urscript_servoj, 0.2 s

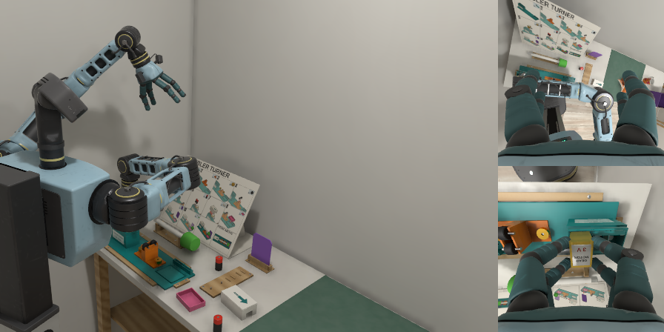R joints 92 3 -102 82 94 -74 6, 439 81 900, 2 7 -100, 30 95 7, 26, tips 19 -21 130, 19 21 131, -19 21 130, -19 -21 130. L joints 127 1 -62 55 -82 104 -24, 455 -67 1368, 35 -36 -87, -7 -93 36, 112, tips 19 66 131, 19 -66 131, -19 -66 131, -19 66 131. Torso joints 687. Base. Camera -724 -929 1697, 85 39 -35, 44 -90 7
servoj([1.6143, 0.0459, -1.7858, 1.4323, 1.6336, -1.2955, 0.1104]) # right
rq_move(196) # right
set_thumb([0.019, -0.021, 0.130]) # right
set_index([0.019, 0.021, 0.131]) # right
set_middle([-0.019, 0.021, 0.130]) # right
set_ring([-0.019, -0.021, 0.130]) # right
servoj([2.2179, 0.0107, -1.0752, 0.9632, -1.4359, 1.8091, -0.4210]) # left
rq_move(0) # left
set_thumb([0.019, 0.066, 0.131]) # left
set_index([0.019, -0.066, 0.131]) # left
set_middle([-0.019, -0.066, 0.131]) # left
set_ring([-0.019, 0.066, 0.131]) # left
set_torso([0.687])
set_base([0.000, 0.000, 0.0000])

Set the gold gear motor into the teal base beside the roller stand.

servoj([1.6060, 0.0431, -1.7977, 1.4288, 1.6280, -1.2824, 0.1107]) # right
rq_move(231) # right
set_thumb([0.019, -0.003, 0.123]) # right
set_index([0.019, -0.008, 0.116]) # right
set_middle([-0.019, -0.007, 0.117]) # right
set_ring([-0.019, 0.006, 0.117]) # right
servoj([2.2175, 0.0109, -1.0752, 0.9642, -1.4358, 1.8089, -0.4202]) # left
set_base([0.000, 0.000, 0.0005])
